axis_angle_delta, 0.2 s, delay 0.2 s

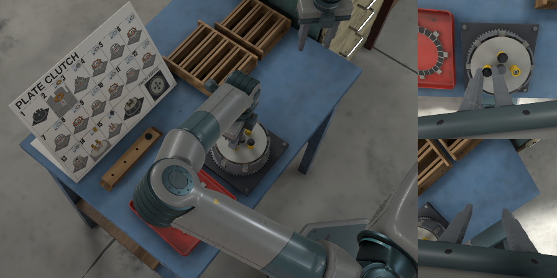R 515 -275 978, 0 0 -100, -70 -72 0, 60. L 520 55 893, 0 0 -100, 18 -98 0, 18. Camera 191 574 2140, 28 -34 -90, -77 -63 0

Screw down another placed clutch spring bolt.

right position: 0.0 0.0 0.0; rotation: -0.86 0.44 -0.23 0.1
left position: 0.0 -0.1 0.0; rotation: 0.00 0.00 1.00 42.0
